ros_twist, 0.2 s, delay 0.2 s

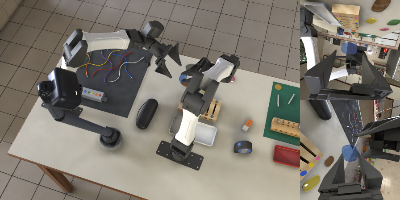R 349 -204 909, 12 88 -46, 12 45 89, 41. L 362 -149 919, -18 -91 -36, 98 -19 0, 75. Camera -430 -442 2147, 43 23 -87, 41 -91 -4

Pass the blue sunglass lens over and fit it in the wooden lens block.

right_twist: {linear: {x: 0.000, y: 0.000, z: 0.000}, angular: {x: 0.00, y: 0.00, z: 0.00}}
right_gripper: {position: 0.038}
left_twist: {linear: {x: -0.016, y: -0.073, z: -0.011}, angular: {x: 0.01, y: 0.10, z: 0.07}}
left_gripper: {position: 0.067}
